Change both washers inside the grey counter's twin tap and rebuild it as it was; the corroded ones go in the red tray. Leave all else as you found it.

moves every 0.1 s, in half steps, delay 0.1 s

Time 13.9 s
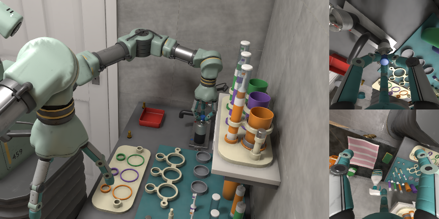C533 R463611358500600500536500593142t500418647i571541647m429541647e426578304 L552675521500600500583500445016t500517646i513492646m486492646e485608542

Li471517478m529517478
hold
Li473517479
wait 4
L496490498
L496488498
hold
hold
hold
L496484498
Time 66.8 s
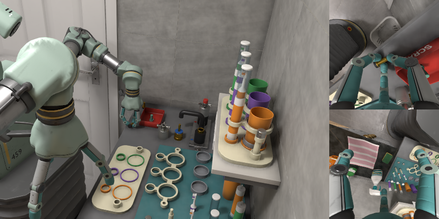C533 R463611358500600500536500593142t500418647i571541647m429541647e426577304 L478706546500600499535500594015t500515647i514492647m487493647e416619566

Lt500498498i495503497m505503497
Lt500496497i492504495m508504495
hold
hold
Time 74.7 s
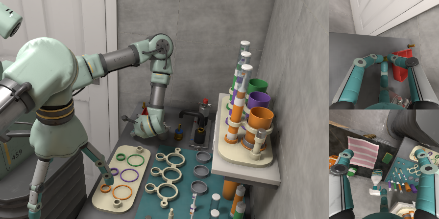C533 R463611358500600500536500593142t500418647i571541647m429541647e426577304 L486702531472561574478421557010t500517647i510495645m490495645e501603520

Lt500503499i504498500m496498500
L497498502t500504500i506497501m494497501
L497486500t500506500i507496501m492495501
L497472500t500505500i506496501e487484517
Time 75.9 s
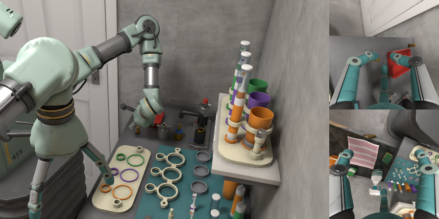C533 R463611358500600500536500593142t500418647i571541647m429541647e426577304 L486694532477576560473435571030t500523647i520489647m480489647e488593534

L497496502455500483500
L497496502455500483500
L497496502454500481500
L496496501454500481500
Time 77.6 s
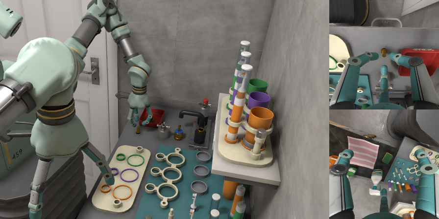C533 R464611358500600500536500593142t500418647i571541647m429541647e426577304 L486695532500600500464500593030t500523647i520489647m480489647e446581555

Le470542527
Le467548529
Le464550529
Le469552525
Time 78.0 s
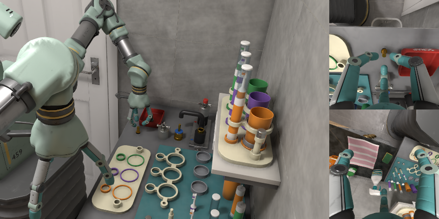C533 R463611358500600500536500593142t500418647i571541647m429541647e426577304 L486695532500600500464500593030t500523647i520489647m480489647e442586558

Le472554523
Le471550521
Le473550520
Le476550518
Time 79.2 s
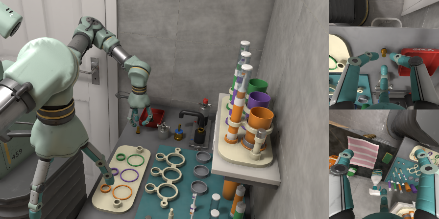C533 R463611358500600500536500593142t500418647i571541647m429541647e426577304 L486694532500600500464500593030t500523647i520489647m480489647e430608566

hold
hold
hold
hold
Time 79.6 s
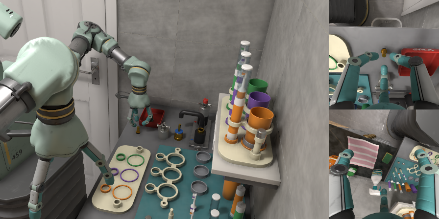C533 R463611358500600500536500593142t500418647i571541647m429541647e426578304 L486694532500600500464500593030t500523647i520489647m480489647e428612566

L496516498
L496532498
L496544498
L496540498t500495500i496502500m504502500
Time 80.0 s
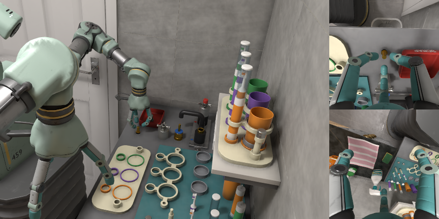C533 R463611358500600500536500593142t500418647i571541647m429541647e426578304 L486697532500600500464500593030t500523647i520489647m480489647e429613566

L496528498i495503500
Lt500495500m504502500
L497504500t500495500i495503500m504502500
Lt500495500i495503500m504502500
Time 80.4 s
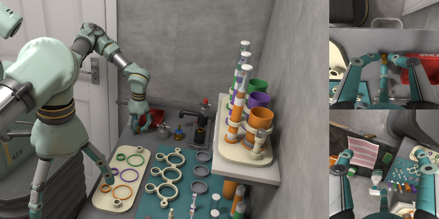C533 R463611358500600500536500593142t500418647i571541647m429541647e426578304 L485702532500600500464500593021t500518647i516491647m483491647e431614566

Lt500495500i495503500m504502500
Lt500495500i495503500m504503500
Lt500495500i495503500m504503500
Lt500495500i495503500m505503500
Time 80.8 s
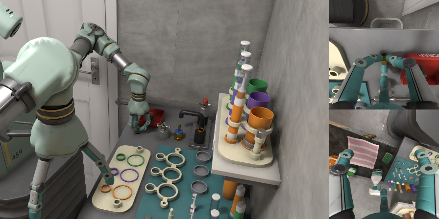C533 R463611358500600500536500593142t500418647i571541647m429541647e426578304 L485702532500600500464500593011t500513647i511494647m487492647e431614566

Lt500497498i496502497m503502498
Lt500494496i492505494m508504495
Lt500491494i488507491m511506492
Li489507493
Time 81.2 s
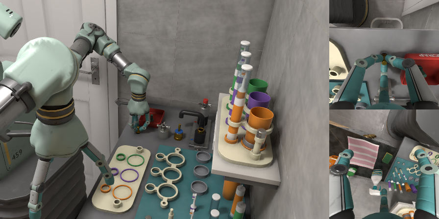C533 R463611358500600500536500593142t500418647i571541647m429541647e426578304 L485702532500600500464500593008t500511647i509495647m488493647e431614566

Li489506494m511506494
Lt500492496
hold
hold
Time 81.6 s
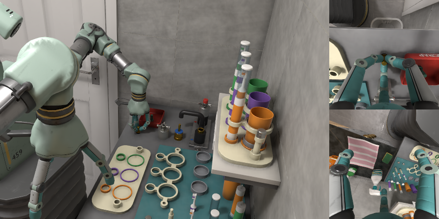C533 R463611358500600500536500593142t500418647i571541647m429541647e426578304 L486702532500600500464500593007t500511646i509495646m489493646e431614566

L500472497500496500500
L506444498500490500500
L528410494500478500500
L553390488500470500500
L584390483500462500500
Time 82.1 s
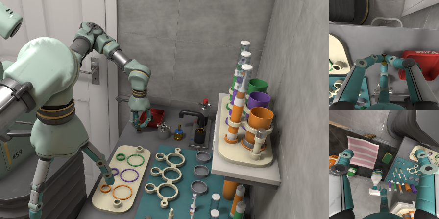C533 R463611358500600500536500593142t500418647i571541647m429541647e426578304 L487696532500600500461500592007t500511646i509495646m489493646e430613566

L609400477500460500500
L627418474500458500500
L639434473500458500500
L645450471500458500500
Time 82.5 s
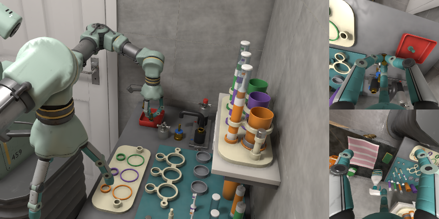C533 R463611358500600500536500593142t500418647i571541647m429541647e426578304 L502681529500600500443500582007t500511646i509495646m489493646e441614565

L646462470500458500500
L648476469502460499500
L651486469502460499500e638532429
L651504469500460497500e631530419
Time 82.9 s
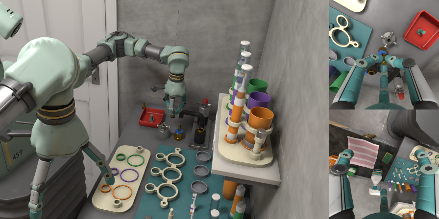C533 R464611358500600500536500593142t500418647i571541647m429541647e425578304 L525674526499600500426500567007t500511646i509495646m489493646e462619558

L643518472500460497500e622526413
L612540477502466499500e596524425
L575552485502474499500e563526444
L539542492502484499500
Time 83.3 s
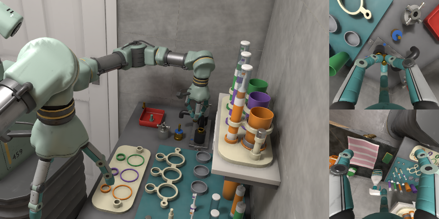C533 R464611358500600500536500593142t500418647i571541647m429541647e425577304 L547677521499600499414500550007t500511646i509495646m489493646e481624546

L513524498
L502508499500496497500
hold
hold
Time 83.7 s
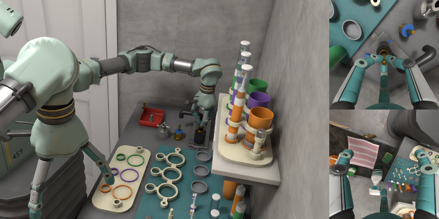C533 R463611358500600500536500593142t500418647i571541647m429541647e426577304 L552682521499600500410499544007t500511646i509495646m489493646e485626542

hold
Lt500491495i488508492m512508492
L496500498t500488494i485509490m515510490
L494504499
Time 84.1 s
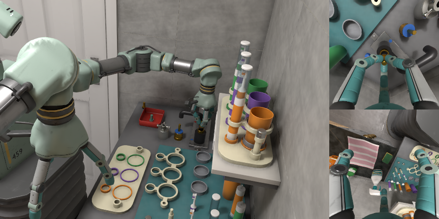C533 R463611358500600500536500593142t500418647i571541647m429541647e426577304 L553682520500600500410500544007t500511646i509495646m489493646e485626542

L494508499
L496508498
L496510498
L498508497
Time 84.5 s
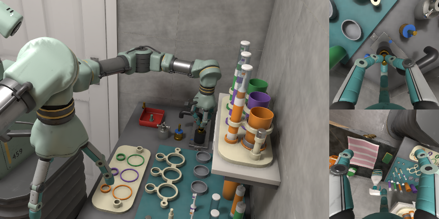C533 R463611358500600500536500593142t500418647i571541647m429541647e426577304 L552684520500600500410500544006t500511646i509495646m489494646e485626542

L497510500
L497508500
L497510500
L496508498
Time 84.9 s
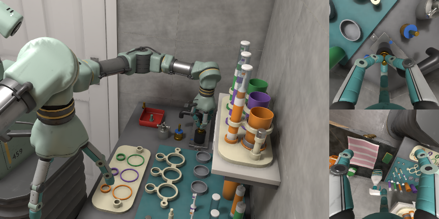C533 R463611358500600500536500593142t500418647i571541647m429541647e426577304 L552686520500600500410500544006t500511646i509495646m489494646e485627542

L496506498
hold
hold
hold
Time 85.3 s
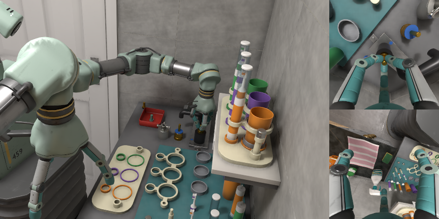C533 R463611358500600500536500593142t500418647i571541647m429541647e426577304 L552687520500600500410500544006t500511646i509495646m489494646e485628542

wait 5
L497494500t500494497i492505496m508505496
Lt500501500i499500500m501500500
Lt500502500i501499500m499499500
Lt500503500i502499500m498499500
Lt500503499i503498499m497498499
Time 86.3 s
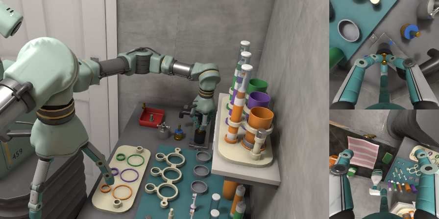C533 R463611358500600500536500593142t500418647i571541647m429541647e426577304 L552687520500600500410500544009t500513647i510494647m488493647e485628542

L496492498t500499500i500500499m500500499
L496478498500502500500t500507500i508495500m493496500
L493460500500506500500t500515501i515492501m487492501
L479442505500516500500t500516500i514492501m488493501
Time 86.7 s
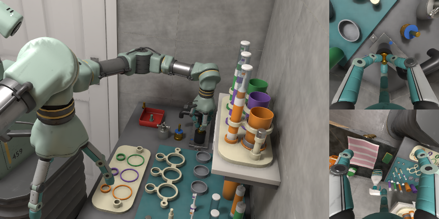C533 R463611358500600500536500593142t500418647i571541647m429541647e426577304 L552687520500600500410500544014t500515646i512493646m486492646e485627542

L459436512500528500500
L435452520500538500500
L417478526500542500500t500501500i502499500
L408510527500544500500
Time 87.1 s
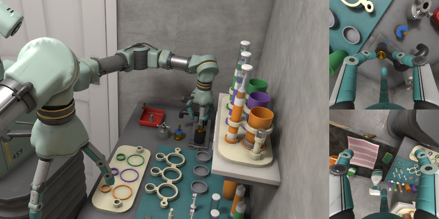C533 R464611358500600500536500593142t500418647i571541647m429541647e426577304 L548678522500600500416500554044t500530646i525485647m474485647e481624546

L411530528500544500500
L427540521500540500500
L445542516500532500500
L466530508500520500500
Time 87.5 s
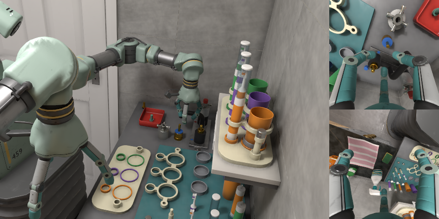C533 R463611358500600500536500593142t500418647i571541647m429541647e426577304 L535681526501600500430500572045t500530646i526485647m474485647e470622554

hold
hold
hold
hold
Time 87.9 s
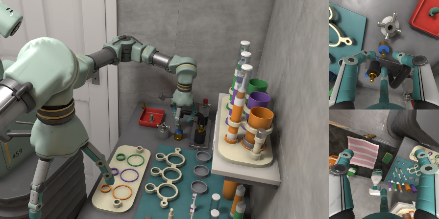C533 R463611358500600500536500593142t500418647i571541647m429541647e426577304 L531686527501600500437500578045t500530646i526485647m474485647e466621556

L496524498
L493548498
L492568496
L492570496
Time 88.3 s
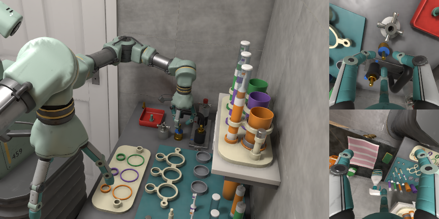C533 R463611358500600500536500593142t500418647i571541647m429541647e426577304 L531690527500600500437500578045t500530646i526485647m474485647e466621556

L495562496
L496554498500500500500t500496500i496502500m504502500
L497536500t500495500i495503500
L496520498m505503500
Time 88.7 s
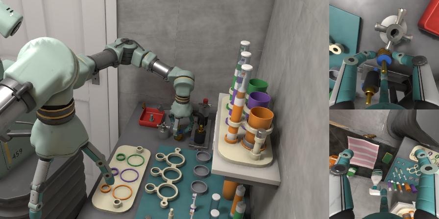C533 R463611358500600500536500593142t500418647i571541647m429541647e426577304 L530700527500600500437500578042t500529646i525486647m475486647e467623555

Lt500495500i495503500m505503500
Lt500495500i495503500m505503500
Li495503500m501500500
Lt500499500i498501499m502501499
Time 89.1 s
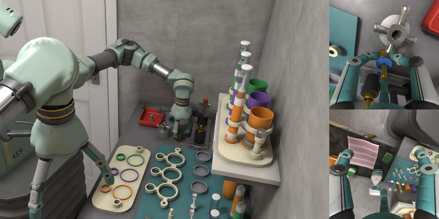C533 R463611358500600500536500593142t500418647i571541647m429541647e426577304 L530702527500600500437500578031t500523647i520489648m479488647e468624555

Lt500492496i488506494m512507494
Lt500485493i480512488m521512489
L499494498i480511489
L499476498500496500500
L499456498500488500500
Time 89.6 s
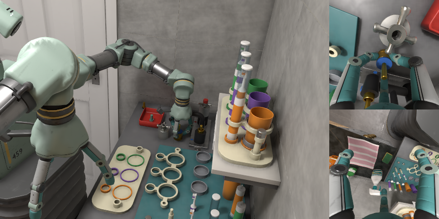C533 R464611358500600500536500593142t500418647i571541647m429541647e426577304 L530702527500600500437500578028t500522646i519489646m481489646e468624555

L503434498500476500500
L509422496500466500500
L520416493500458500500t500483492i478512487m522512488
L527416490500454500500t500481491i475514485m524513486
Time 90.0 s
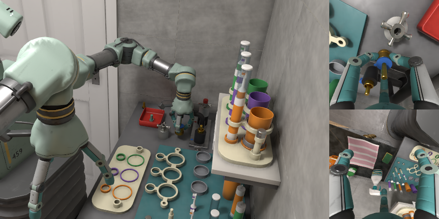C533 R463611358500600500536500593142t500418647i571541647m429541647e426577304 L531693526500600500428500569028t500522646i519489646m481489646e467623555

L538420487500454500500t500480490i474515483m526514484
L545424484500454500500
L553430484500454500500
L557436480500454500500
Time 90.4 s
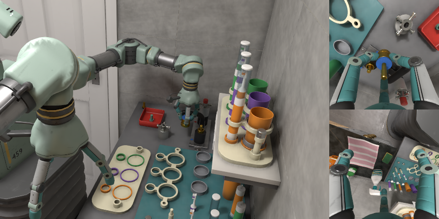C533 R463611358500600500536500593142t500418647i571541647m429541647e426577304 L537681525500600500413500550027t500521646i519490646m481489646e471623553

L566448479500454500500
L568462478500454500500e568496448
L560488481502458499500e556502451
L544510485502464499500
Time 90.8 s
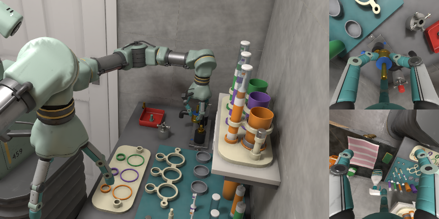C533 R463611358500600500536500593142t500418647i571541647m429541647e426577304 L548674522499600499404500527027t500521646i519490646m481489646e480623547

L526516491
hold
hold
hold
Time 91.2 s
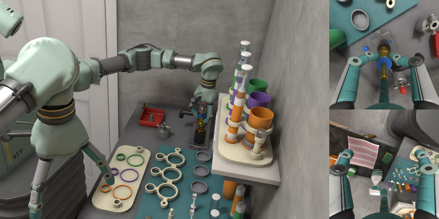C533 R464611358500600500536500593142t500418647i571541647m429541647e426577304 L552676521500600500401500515027t500521646i519490646m481489646e485624542

hold
hold
L496510498
L496522498
L496532498
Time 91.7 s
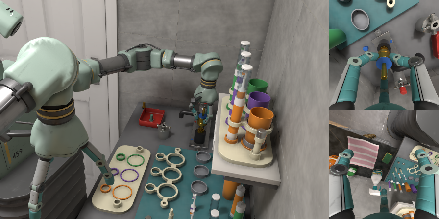C533 R463611358500600500536500593142t500418647i571541647m429541647e426577304 L553677521500600500401500515027t500521646i519490646m481489646e485624542

L496534498500502500500
L496528498500514500500
L496520498500532500500
L496514498500544500500
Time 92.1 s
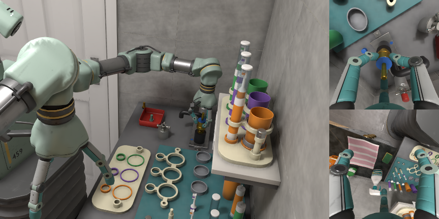C533 R463611358500600500536500593142t500418647i571541647m429541647e426577304 L552682520500600500401500516027t500521646i519490646m481489646e485626542

L497510500499552498500
L497510500499554498500
L497512500500558500500
L497510500500570500500
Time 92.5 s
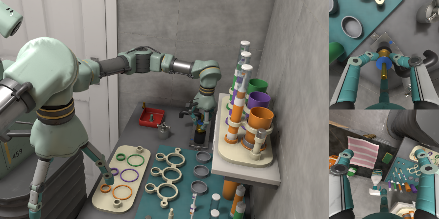C533 R463611358500600500536500593142t500418647i571541647m429541647e426577304 L552684520500600500408500540027t500521646i519490646m481490646e485627542

L496504498500588500500
L496500498500610500500
L496500498500628500500
L496500498500640500500
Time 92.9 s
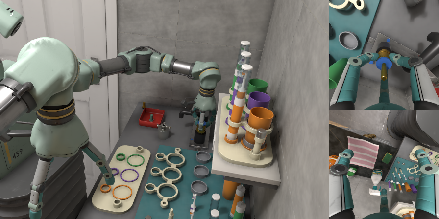C533 R464611358500600500536500593142t500418647i571541647m429541647e426577304 L553686521500600500427500568027t500521646i519489646m481490646e485626542

L496500498500646500500
L496500498500648500500m526512485
L494500499500648500500
L494500499500648500500
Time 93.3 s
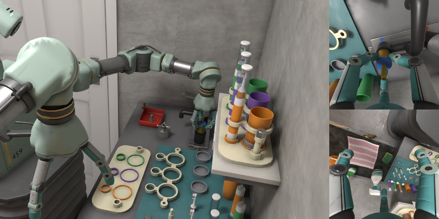C533 R463611358500600500536500593142t500418647i571541647m429541647e426577304 L553686520500600500500500600027t500521646i519489646m481490646e485625542

L494500499500646500500
L496500498500646500500
L496498498500646500500
L496498498502648499500
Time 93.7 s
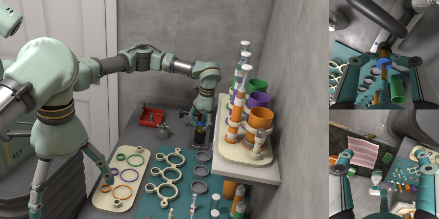C533 R463611358500600500536500593142t500418647i571541647m429541647e426577304 L553686520500600499570500571027t500521646i519489646m481489646e485624542

L497498500502648499500
L497498500500648500500
L497498500500648500500
L497498500500648500500
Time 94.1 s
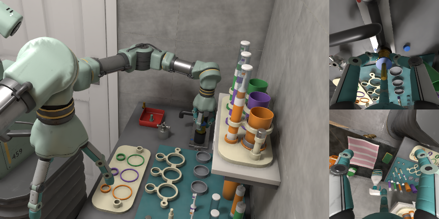C533 R463611358500600500536500593142t500418647i571541647m429541647e426577304 L553686520500600500600500502027t500521646i519489646m481489646e485623542

L497498500500648500500
L497498500500646500500
L497498500500646500500
L496498498500646500500
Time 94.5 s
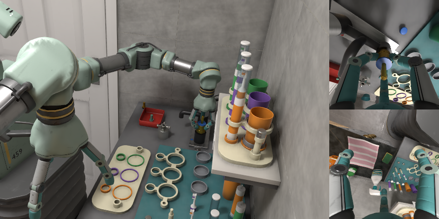C533 R463611358500600500536500593142t500418647i571541647m429541647e426577304 L552686520500600500572500431027t500521646i519489646m481489646e485622542

Re501500502 L496498498500648500500e505488496
L496498498500648500500
L496498498500648500500
L496498498500646500500
